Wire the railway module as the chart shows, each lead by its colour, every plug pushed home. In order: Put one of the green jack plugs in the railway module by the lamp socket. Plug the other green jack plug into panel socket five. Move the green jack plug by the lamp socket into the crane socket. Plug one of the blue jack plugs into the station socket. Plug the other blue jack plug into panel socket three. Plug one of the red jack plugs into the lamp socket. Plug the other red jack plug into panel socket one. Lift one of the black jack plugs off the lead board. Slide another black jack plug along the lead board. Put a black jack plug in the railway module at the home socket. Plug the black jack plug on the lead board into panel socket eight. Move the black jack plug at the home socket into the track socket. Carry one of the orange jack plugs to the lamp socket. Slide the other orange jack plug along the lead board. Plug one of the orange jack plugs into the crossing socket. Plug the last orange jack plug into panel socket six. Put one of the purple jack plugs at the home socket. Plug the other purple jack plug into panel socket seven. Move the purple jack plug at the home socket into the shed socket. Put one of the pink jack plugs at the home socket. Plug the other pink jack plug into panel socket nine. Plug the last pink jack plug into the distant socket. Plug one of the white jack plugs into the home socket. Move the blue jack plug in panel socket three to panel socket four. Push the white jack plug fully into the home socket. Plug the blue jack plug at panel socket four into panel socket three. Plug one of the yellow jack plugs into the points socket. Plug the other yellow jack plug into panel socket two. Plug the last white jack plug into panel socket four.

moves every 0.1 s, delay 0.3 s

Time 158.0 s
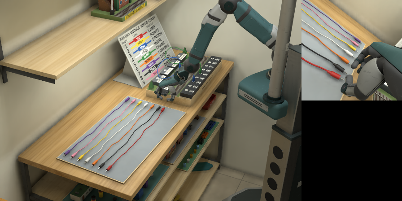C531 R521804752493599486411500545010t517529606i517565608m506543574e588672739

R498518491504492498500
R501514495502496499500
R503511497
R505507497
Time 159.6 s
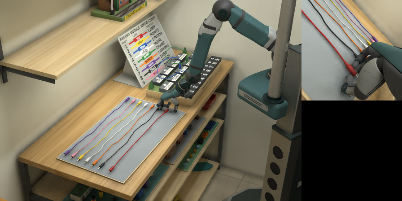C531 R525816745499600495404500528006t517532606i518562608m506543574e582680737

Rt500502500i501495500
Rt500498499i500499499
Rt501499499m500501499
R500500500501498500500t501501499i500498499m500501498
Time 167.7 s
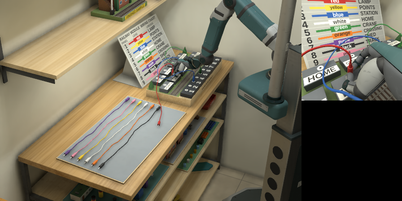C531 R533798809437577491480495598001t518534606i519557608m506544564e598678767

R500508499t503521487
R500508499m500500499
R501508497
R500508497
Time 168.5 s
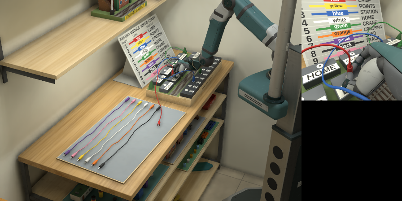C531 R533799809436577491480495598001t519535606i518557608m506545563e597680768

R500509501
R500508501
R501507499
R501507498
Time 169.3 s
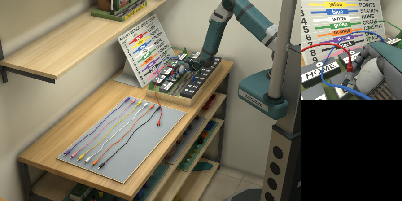C531 R533801809436577491480494598001t519535606i519557608m506545563e596681768

R499507499
R499504500
hold
hold
Rt501515492i503485491
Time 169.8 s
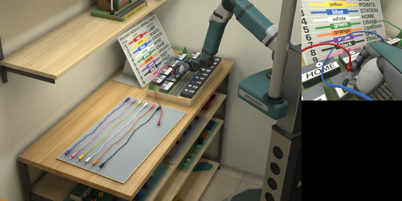C531 R533801809437577491480495598001t519535606i519557608m506545563e596681768

R499503500t500505498i501494498
R499502500t500499500i500501500
R500500500t500496501i500503500
R504495500t500494502i499506500
R508488501500501500500t499493501i499508500m500499505
R512482503500502500500t499497500i499506500m500500506
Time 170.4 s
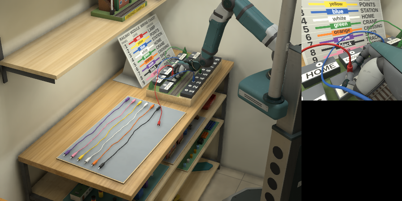C531 R533801809437577491480495598002t519534606i519558608m506545563e596680768

R515479504500503500500i500502500m500500506
R520471504500503500500m500500506
R523462504500504500500t499501500m500499505
R522455499500502499500m500499504
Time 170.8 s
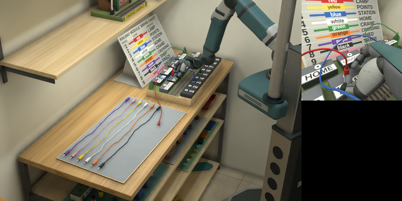C531 R537795810437577492482495598012t519528607i518566608m506544568e601674766

R517453492501499497500
R503455476502493495500
R489460461502487492500
R480474449503482490500
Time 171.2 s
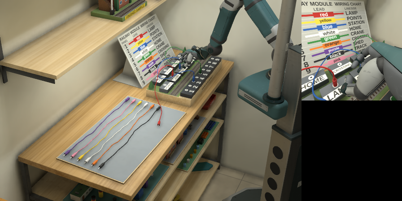C531 R546779810437578495486495599010t518529607i518565608m506543574e613660758

R476488443504479490500
R474501439504477490500
R472509438505477490500
R472514438505476491500
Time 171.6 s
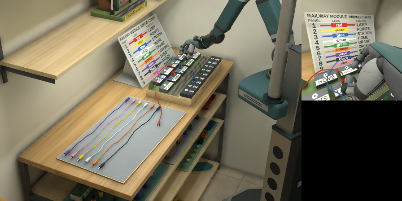C531 R541765791450586486463493593010t518529607i518565608m506543574e620651744

R473517438505476491500
R474518438505476491500
R474518438506476492500
R474519437506476493500
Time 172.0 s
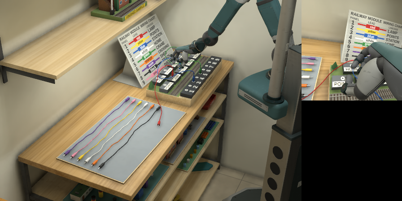C531 R532770770466592480437494578010t518529607i518565608m506543574e614652738

R474521438506477493500
R476525442505479494500
R480530448505482495500
R485536460503487497500
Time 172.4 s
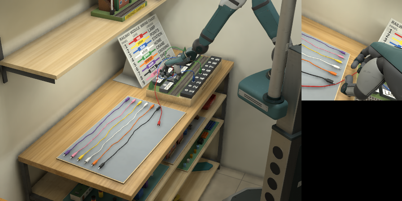C531 R523777746484597480415497552010t518529607i518565608m506543574e605656732

R490540471502491499500
R495542480501495500500
R497541486500497500500
R498527492
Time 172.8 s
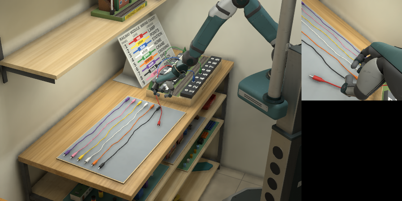C531 R516790728495598483405500532010t518529607i518565608m506543574e592666727

hold
hold
hold
R499510492500498500500
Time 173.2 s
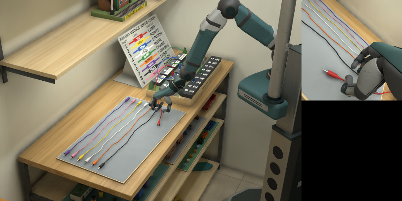C531 R515804724496599483404501528010t518529607i518565608m506543574e585673726

R497520486500497500500
R497524485500497500500
R498522488500498500500
R499518494
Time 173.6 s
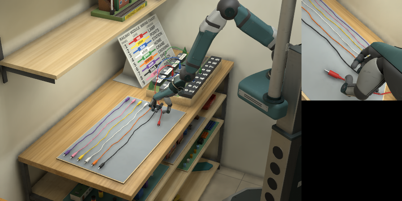C531 R514806721496599483403500526010t518529607i518565608m506543574e583676724

R500514498
R500508500
hold
R501500500
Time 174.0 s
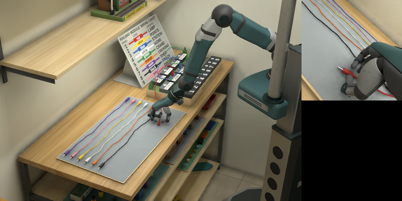C531 R514815718496599483403501524010t518529607i518565608m506543574e578683723

hold
hold
Rt500504500i500495500
hold
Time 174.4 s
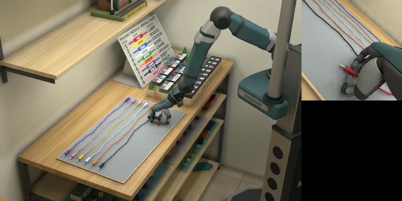C531 R513816718496598483403500524010t518529607i518565608m506543574e578683723

Rt500504500i500495500
Ri501495500
Rt500502500i501495500
Rt500502500i501495500
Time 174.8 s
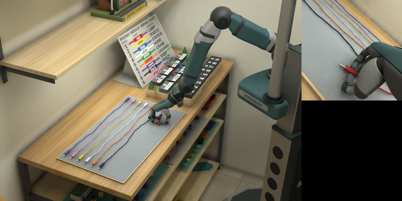C531 R514816718496598483403500524004t518533607i518561608m506543574e578683723

Rt500499499i500499499
Rm500500498
R500501500499502501500
R500501500492510503500t500502499i500498499m500500497
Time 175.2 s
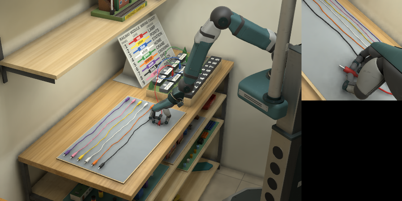C531 R514816718496598483403500524002t518534607i519557609m506543574e578683723

R501501500484520506500
R501501500480524509500
R502502500479523511500
R501502500478522514500
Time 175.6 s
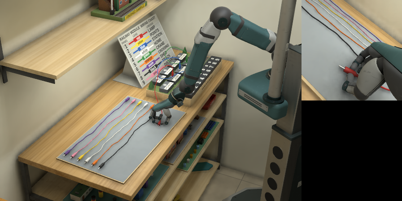C531 R513816717489596473407500537002t517534606i519557608m506543571e578684723

R501503500478520516500
R501503500480516516500
R501502500483512515500
R501502500489507510500
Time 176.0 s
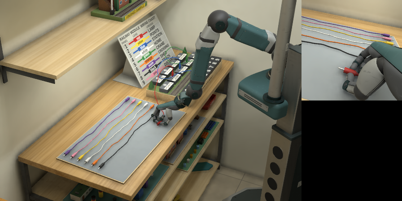C531 R512816716460579454423499564001t518534606i519557608m506543571e575690724

hold
hold
hold
R500493499t500502499i500496498
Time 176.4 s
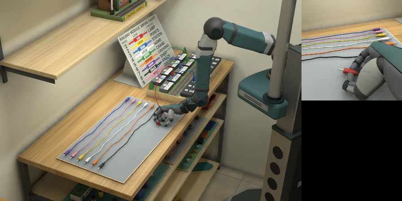C531 R512815716444564448432500573001t518534606i519557608m506543570e572696724

R500485500t500505498i501494497m500500498
R501478502502499500500t501506497i502493496m500500497
R504476506506497500500m500500497
R509475514515494500500t501507497i501493497m500500497
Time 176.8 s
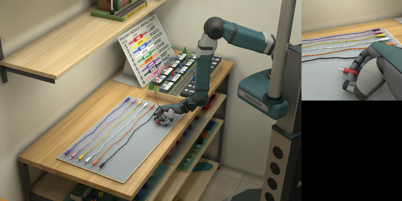C531 R512811716444565448432500573000t518534606i519556607m506543569e573693724

R514475521524490500500m500500497
R517476525528489499500m500500497
R517477526529488498500
R516477526529489497500m500501498
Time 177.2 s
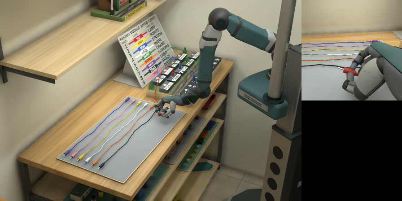C531 R516803722448574457426486566000t518535606i519556608m506543566e579683727

R517478526528489497500
R517479527528489496500
R517480527529488496500
R517481527529488495500
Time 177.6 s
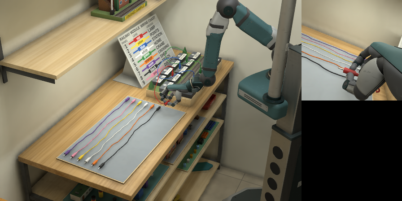C531 R523794734456588483416466542001t518535606i519556608m506544563e587671731

R518483528528489495500
R518486529528489494500
R518489530529489493500
R519492531529490493500
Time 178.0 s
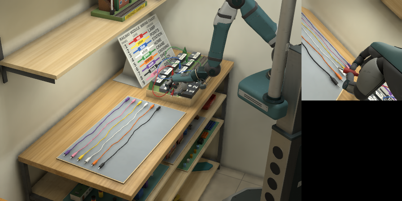C531 R532785748463591518408461509001t518535606i519556608m506544563e597663734

R519494531528490492500
R520497532528490491500
R520499533528491491500
R520504533527491491500
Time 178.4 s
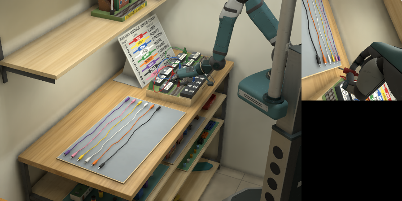C531 R539782759467583545406471484001t518535606i519556608m506544563e603659737

R518509530525492491500
R512516521517495493500
R507522512508498496500
R503516505
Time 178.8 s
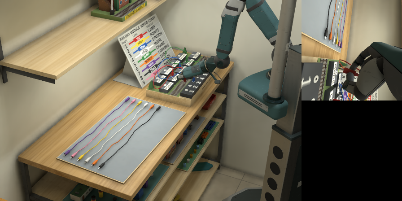C531 R547782773469565570407494464001t518535606i519556608m506544563e603660743

R502507502501500500500
hold
hold
hold
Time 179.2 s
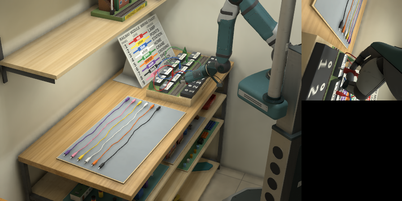C531 R548788776470560574407500462001t518535606i519556608m506544563e598666747

R499502500502500504500
R499505499504500508500
R499507499504500509500
R500507499504500508500
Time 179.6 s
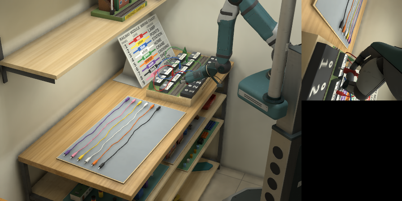C531 R548789776469559575407498462001t518535606i519556608m506544563e596667747

R501507499
R501507500501500502500
R500506500t499506497m500501500
R500504500
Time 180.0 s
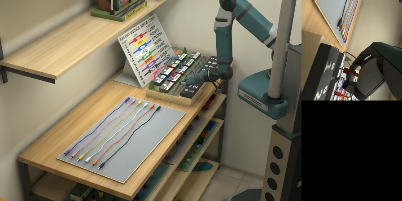C531 R548791775463552577408491462001t518535606i519556608m506544563e590675750

R500503500
R500503500
R500503500
hold
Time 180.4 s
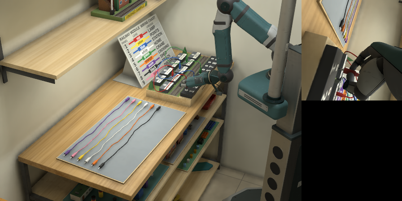C531 R548793775462551577408490462001t517535606i519556608m506545563e588677751

hold
hold
Rt501511494i502488493
R500500500499500500500t502517490i504483488m500499501
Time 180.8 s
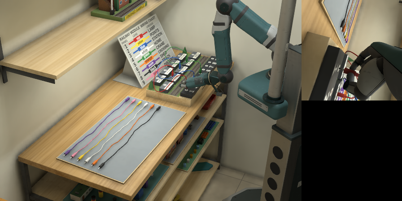C531 R548794775462551577408490462001t517535606i519556608m506545563e588678751

R501501499495502498500t503518489i503482487
R502502498490503496500t503519489i502481487m501500500
R501502499488504495500m500501499
R501502499489505495500
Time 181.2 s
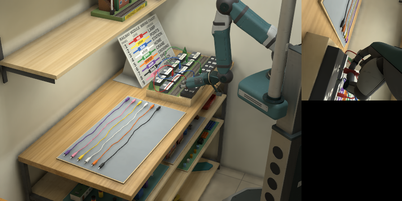C531 R548794775463554576408490463000t516535606i519555608m506545564e588677751

R501504499492503497500
R502506499
R503507500
R503506500500500499500
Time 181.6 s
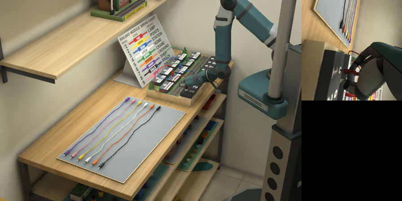C531 R548795775471566569405490470000t516535606i519555608m506545563e592672749

R503505500
R501506501
R500506500
R500506499
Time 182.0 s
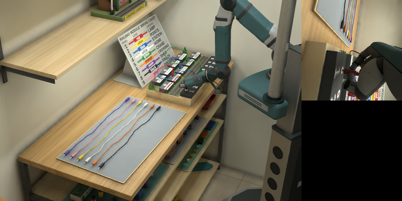C531 R548796775471566569405490470000t516535606i519556608m506545563e591673750

R500507498
R501507497
R502507498
R503506499
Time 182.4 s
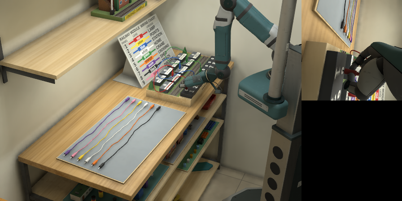C531 R548797775471567569405490470000t515535606i519556608m506545563e591673750

R503505500
R503505501
hold
R501505500
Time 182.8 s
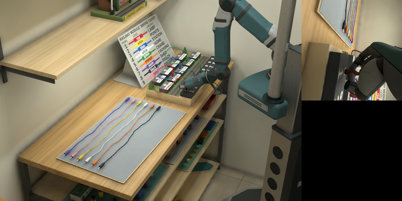C531 R548798775471566569405490470000t515536606i519556608m506545563e590674750

R501503500
R501501499
hold
R501501500
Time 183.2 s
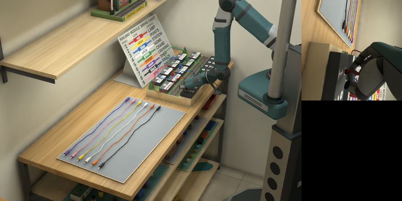C531 R548798775471567569405490470000t515536606i519556608m506545563e590674750

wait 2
R501500500t503510495i502489494
Rt499500500i500499500
Rt500498500i500502500
R501499499t499495501i499504500
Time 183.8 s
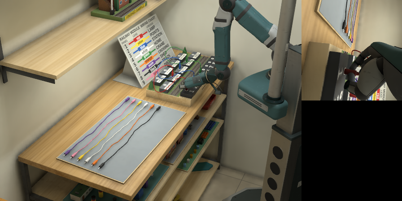C531 R548798775471567569405490470000t516535606i519556608m506545563e591674750

R501494496500499500500t500493499i499509499m500499503
R502488492500498500500t501494501i499509499m500499506
R504483488500498500500t502498500i500505499
R503479487500497500500i500501500m500500506
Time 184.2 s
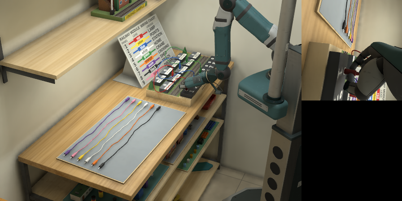C531 R549797775471567569405491470006t515532607i518560609m506545563e591673749

R496471485500496500500i500499500m500500505
R489463483499495500500i500499500m500499505
R487458482494498500500i500499500
R488459481488502500500
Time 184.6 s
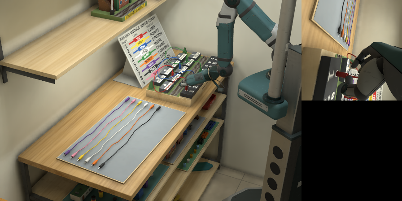C531 R549788769468567567407491465012t517528606i518566608m506544571e598664744

R491466484481507499500
R492474488475513498500
R484483495473516498500
R474490500473518498500
